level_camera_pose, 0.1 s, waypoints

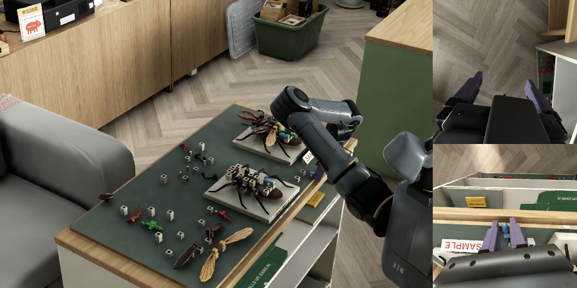R 384 1245 1773, -18 97 17, -37 9 -92, 23. L 196 1404 930, 0 100 0, -55 0 84, 94. Base. Camera 2110, 1 54 84, 100 -2 0
R596811693482597517463509408023 L549851483500600500445500584094 B500500500

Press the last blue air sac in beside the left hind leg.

R596811693482597517463509408000 B501500500
